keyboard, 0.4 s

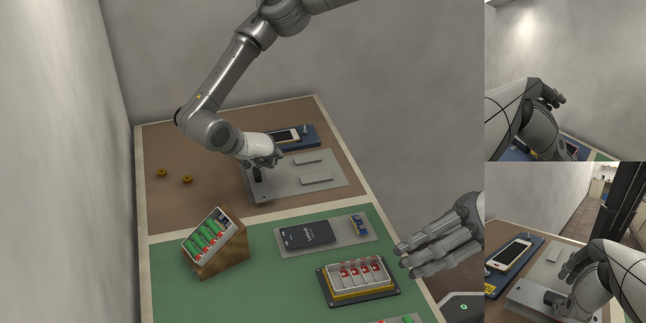R -49 867 1204, -7 90 42, 99 0 17, 33, tips 15 26 134, 26 75 135, 7 75 135, -11 44 72. L 185 604 619, -80 59 13, 43 40 81, 104, tips 9 10 133, 25 -112 135, 7 -113 135, -11 -113 131. Base. Camera 944, -6 58 81, 99 10 0

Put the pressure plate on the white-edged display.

R> a2 f30 w7
